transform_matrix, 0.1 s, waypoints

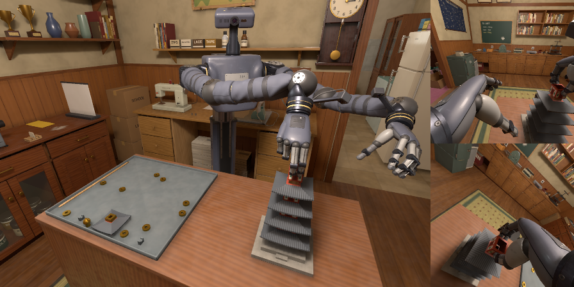R 742 -62 285, 1 1 -100, 80 -59 0, 31, tips 15 23 124, 23 69 126, 6 69 125, -10 42 56, -22 42 51. L 787 145 293, 3 -70 -71, -93 24 -28, 96, tips 15 12 123, 21 -106 124, 4 -106 125, -13 -107 122, -28 -104 102. Base. Camera 1151 -387 580, -88 23 -42, 26 97 -1
right matrix: 0.594 0.804 0.008 0.742 0.804 -0.594 0.008 -0.062 0.011 0.002 -1.000 0.285; gripper: 0.031; thumb: 0.015 0.023 0.124; index: 0.023 0.069 0.126; middle: 0.006 0.069 0.125; ring: -0.010 0.042 0.056; little: -0.022 0.042 0.051
left matrix: -0.364 -0.931 0.031 0.787 -0.672 0.240 -0.701 0.145 0.645 -0.276 -0.713 0.293; gripper: 0.096; thumb: 0.015 0.012 0.123; index: 0.021 -0.106 0.124; middle: 0.004 -0.106 0.125; ring: -0.013 -0.107 0.122; little: -0.028 -0.104 0.102
base: 0.000 0.000 0.000

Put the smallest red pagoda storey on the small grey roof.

right matrix: 0.601 0.799 -0.001 0.743 0.799 -0.601 0.003 -0.062 0.002 -0.003 -1.000 0.271; gripper: 0.016; thumb: 0.017 0.042 0.120; index: 0.023 0.059 0.122; middle: 0.006 0.060 0.122; ring: -0.010 0.042 0.057; little: -0.021 0.040 0.052
left matrix: -0.357 -0.933 0.031 0.786 -0.679 0.237 -0.694 0.144 0.641 -0.269 -0.719 0.294
base: 0.000 0.000 -0.001
